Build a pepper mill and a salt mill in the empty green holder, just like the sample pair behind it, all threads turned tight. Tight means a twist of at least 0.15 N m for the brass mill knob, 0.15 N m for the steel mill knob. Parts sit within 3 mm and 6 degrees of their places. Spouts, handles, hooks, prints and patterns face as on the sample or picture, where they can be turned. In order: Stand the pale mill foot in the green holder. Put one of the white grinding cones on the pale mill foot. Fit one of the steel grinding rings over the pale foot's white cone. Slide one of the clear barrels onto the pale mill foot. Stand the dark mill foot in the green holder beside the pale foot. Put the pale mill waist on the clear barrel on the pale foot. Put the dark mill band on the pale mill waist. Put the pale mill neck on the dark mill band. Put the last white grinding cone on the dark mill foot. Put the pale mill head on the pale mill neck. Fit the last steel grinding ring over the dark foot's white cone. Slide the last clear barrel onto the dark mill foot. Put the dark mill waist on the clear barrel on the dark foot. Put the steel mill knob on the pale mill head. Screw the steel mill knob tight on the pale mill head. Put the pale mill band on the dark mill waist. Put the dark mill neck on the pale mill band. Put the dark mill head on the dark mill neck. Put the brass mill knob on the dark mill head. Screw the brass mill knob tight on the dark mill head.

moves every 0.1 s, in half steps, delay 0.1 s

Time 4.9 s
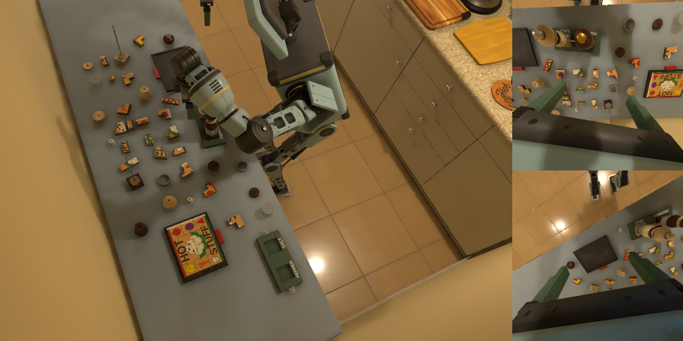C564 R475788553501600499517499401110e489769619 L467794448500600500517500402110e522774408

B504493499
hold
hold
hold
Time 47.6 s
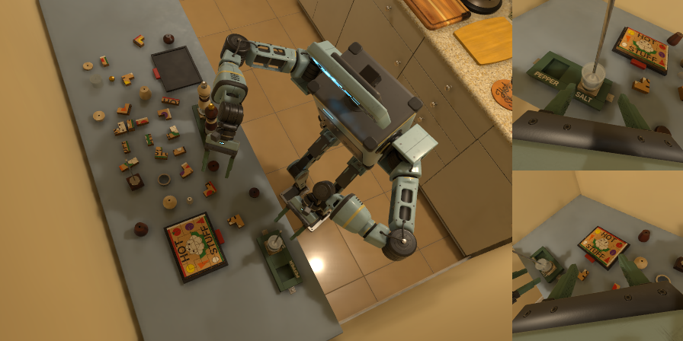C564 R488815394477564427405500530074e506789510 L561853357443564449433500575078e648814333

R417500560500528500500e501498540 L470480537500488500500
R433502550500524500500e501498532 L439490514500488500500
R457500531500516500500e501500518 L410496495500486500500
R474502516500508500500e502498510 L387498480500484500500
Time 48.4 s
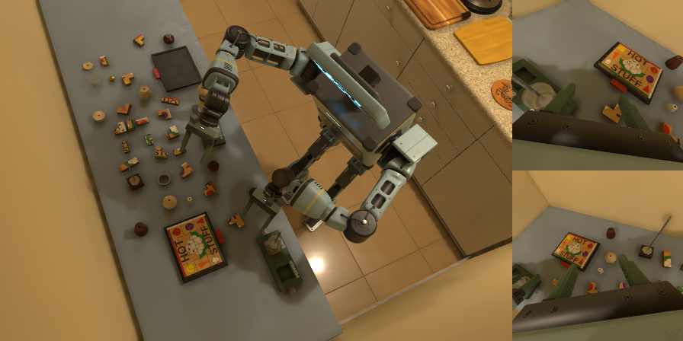C564 R472815406464564432412500547074e507789518 L523852352456565438418500558078e614814349

L411524429498488502500e447508549
L423520436498488502500
L441514451498492502500
L465512469500496502500
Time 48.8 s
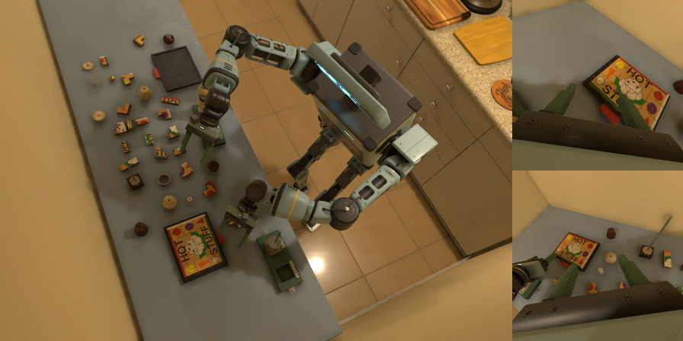C564 R472815406464564432412500547074e507789518 L507857339462564434413500550078e603816360

L483504483500498502500
L495502493
hold
hold
hold
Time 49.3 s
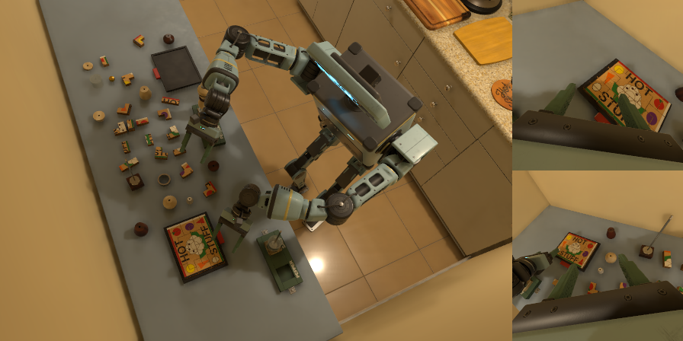C564 R473815406464564432412500547074e507789518 L505858337462564433413500549078e601817363

B503498494
B508494482
B514488467
B519483455
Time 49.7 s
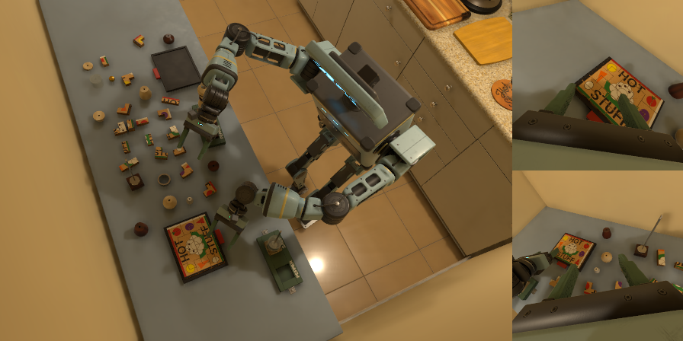C564 R466815414460564434414500552074e505789524 L494857343458564435416499554078e592817364

B524480443
B527477434
B529475430
B530474428
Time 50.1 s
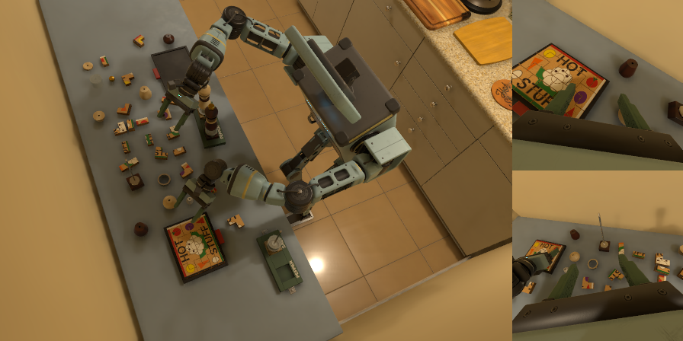C564 R442815449449564443426500567074e502789550 L457858374447564445427499569078e557817377

B529474429
R500500502 B527476434
B524479441
B520483451
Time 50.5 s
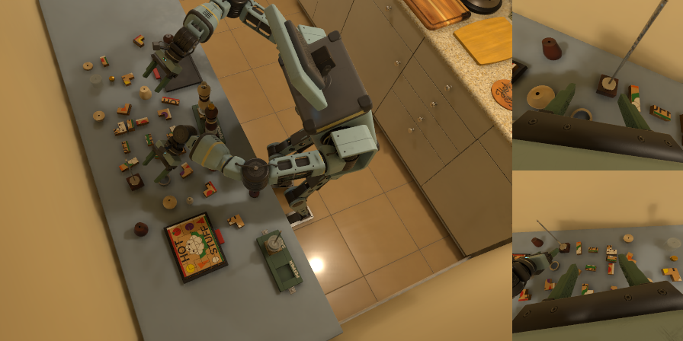C564 R425816492438564454441500581074e505789577 L424858415437564456443500582078e523817397

R502498498502502500500 L502498498 B515487463
B509492478
hold
hold
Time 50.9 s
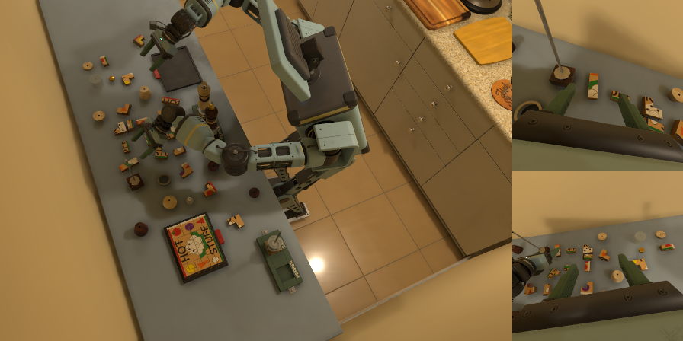C564 R421816508435565460448500585074e507788587 L415858432434564461449500586078e512817406

hold
hold
R498502502
hold
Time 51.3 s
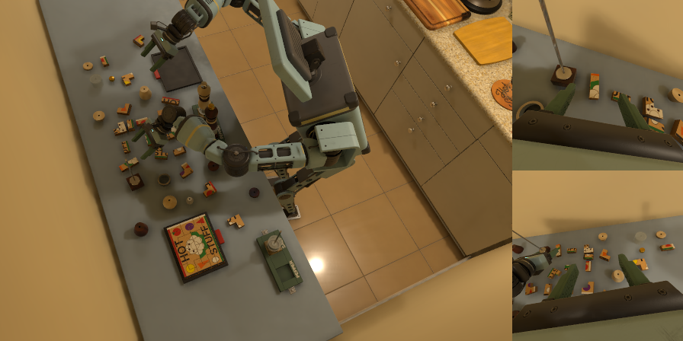C564 R422815507435565460448500585074e507788587 L415858431434564461449500586078e512817406

hold
R500502500 L501500496
R499516504 L503500483
R495536509500502500500 L504502465
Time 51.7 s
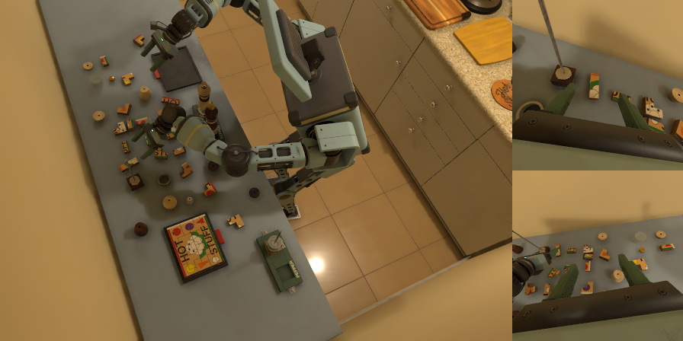C564 R422817508435565460448500585074e507789587 L416857430434564461449500586078e512817404

R492562513500506500500 L508502440
R489584518500506500500 L512502423500498500500
R487602522500506500500 L511500421
R486608525498508500500e497538507 L509500432500498498500
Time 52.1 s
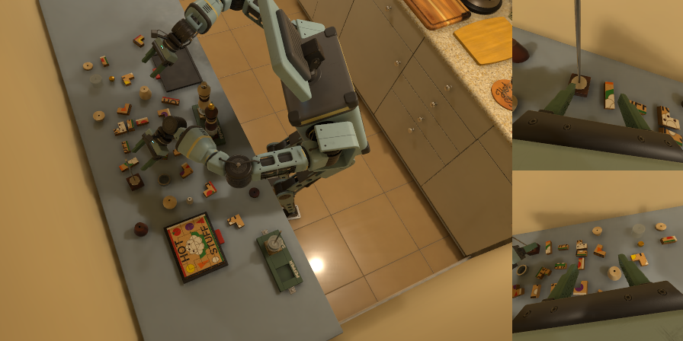C564 R420834511433565463452500587074e507797589 L418858415434564460448500586078e515817391

R486610525498508500500 L506500452
R488604524500508502500 L504500473
R489588522500506500500 L502502488
R492566515500504500500
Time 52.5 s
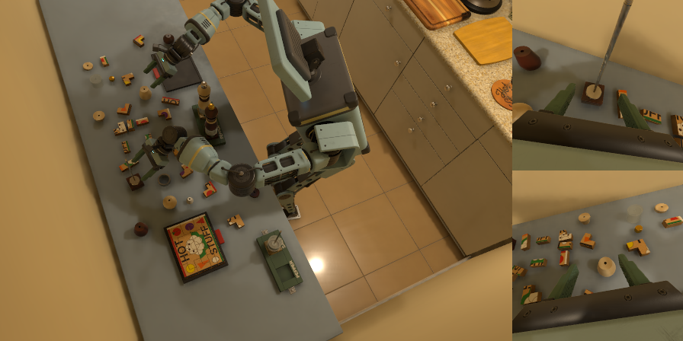C564 R417856517431564467457500590074e506806590 L419858407435564460448500585078e517817386

R495540509500504500500
R499522504
R498508502
hold
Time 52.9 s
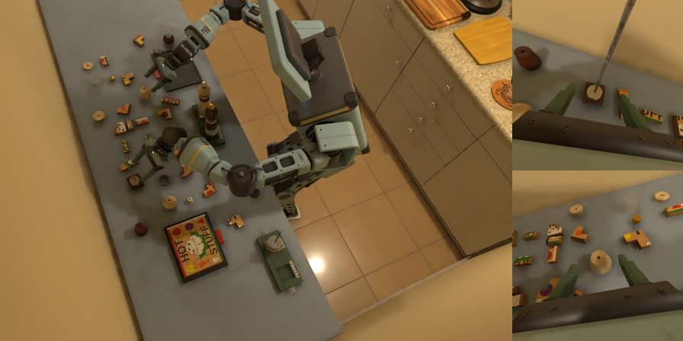C564 R416862518431564468458500591074e506810590 L419858407435564460448500585078e517817386

hold
hold
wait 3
R491516495 L491518493
R478536491e484512476 L479540485
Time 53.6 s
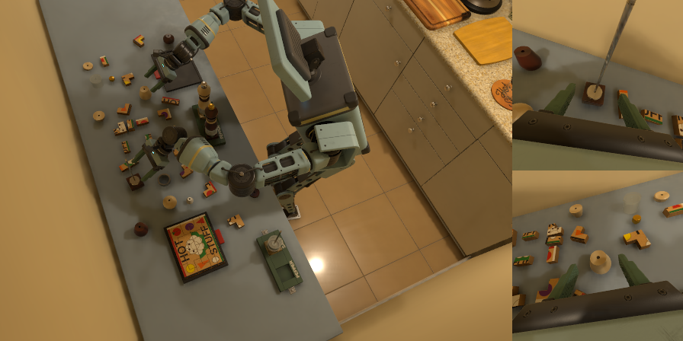C564 R416863518430564468458500591074e505810589 L418859407435564460448500585078e517817386

R469554487e478520465 L470560481
R469558487e480528465 L468566479
R478550489500498502500e485528472 L477556485500500502500
R489538496e493520485 L489542492
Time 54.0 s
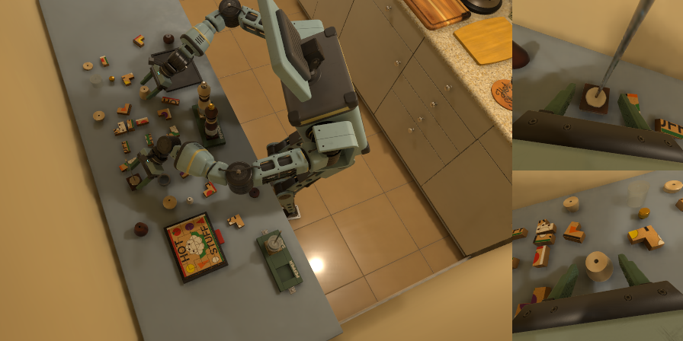C564 R409875515431564468458500591074e501815582 L412872403435564460448500585078e516824392

R496518499 L495520497
hold
hold
R500500500500502500475 L500500500500500500469
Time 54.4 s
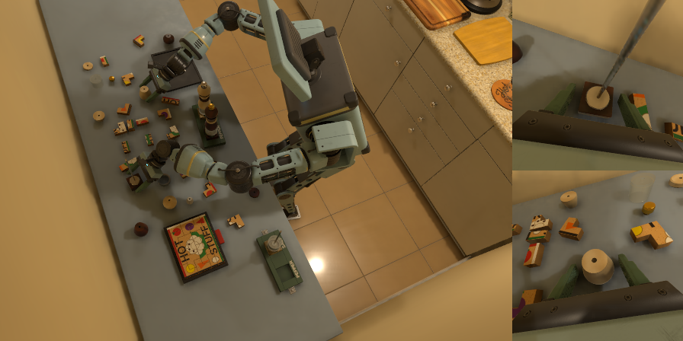C564 R409877515430564467458500591074e501816581 L412875403434564460448500585078e516825393

hold
hold
hold
hold
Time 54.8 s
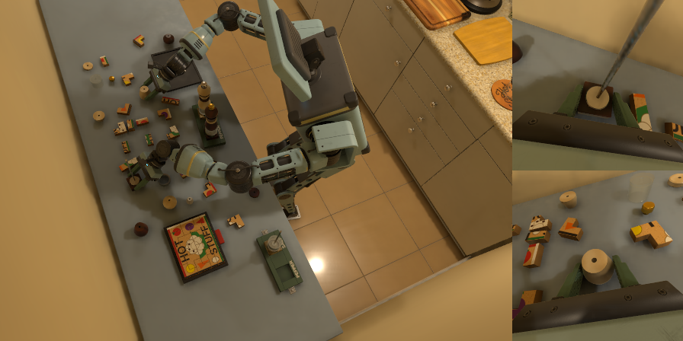C564 R409878515430564468458500591054e501817581 L412875402434564460448500585053e516825393

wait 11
R502474498 L500474498
R507446493 L501448492500502500500
R518422477 L506428475500508500500
R530414459e500454502 L511420458500516500500
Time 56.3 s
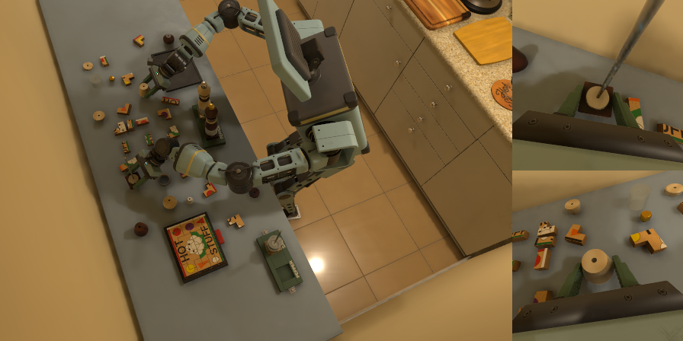C564 R411868513430564468458500591054e501812583 L412866400433564461450500587053e517821388

R539406441e497448492 L516406447500520500500
R544406432 L520400450500522500500
R548410425 L526390463502524500500
R554418422 L533390480500526500500
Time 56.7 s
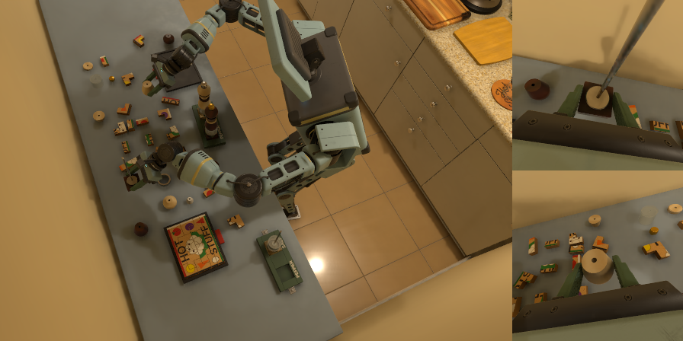C564 R420847498430564468458500591054e500802579 L417844390428564473465500594053e525810371

R557426416e487456458 L541390501500526500500e538448449
R560432411e485452448 L547392517500524500500e536444460
R562438407e484458438 L547400529500522498500e530452473
R563444404e485462432 L544414535500520498500e512476488
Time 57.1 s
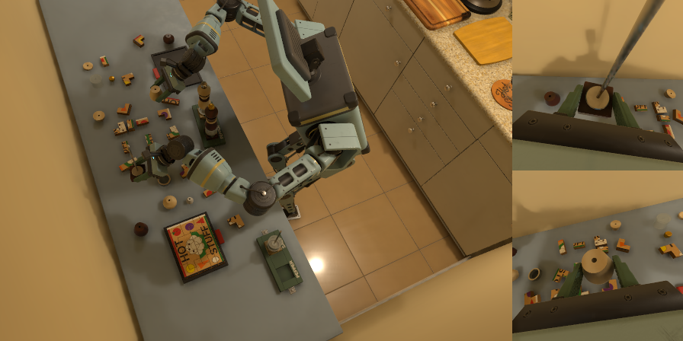C564 R433832479430564468458500591054e497793569 L426820393424564487483500599053e533799362

R565454404500502498500e487464423 L533440531500514500500e513480490
R563456404e491464418 L519466519500508500500e509478492
R565454400e496466412 L510480509
R565456402e501466411
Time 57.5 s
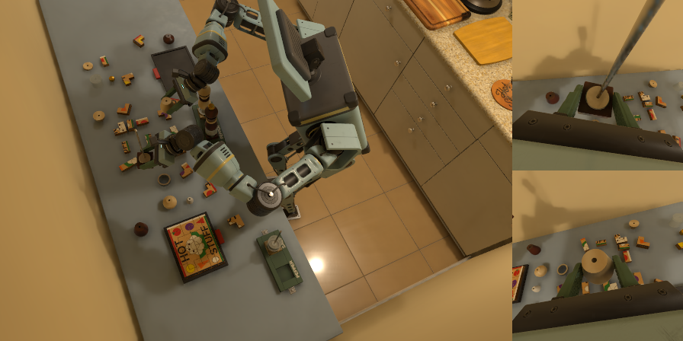C564 R447822458431565468459500591054e495785551 L431811398424564492490500600053e535796361

R559462413e506470416
R550466425e511472429
R532478450
R518488475
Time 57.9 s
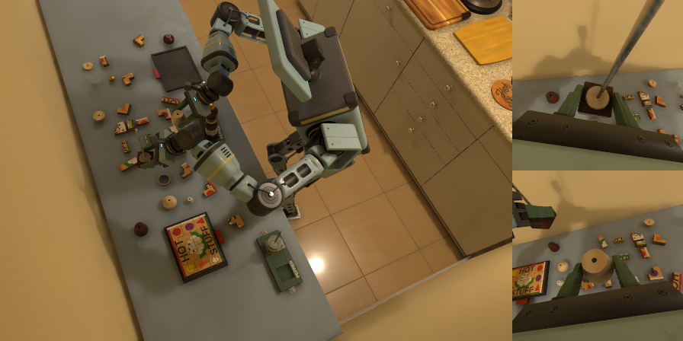C564 R458815442431565469459500591054e497779535 L431811398424564492490500600053e535796361

R507494491
hold
L500498500
hold
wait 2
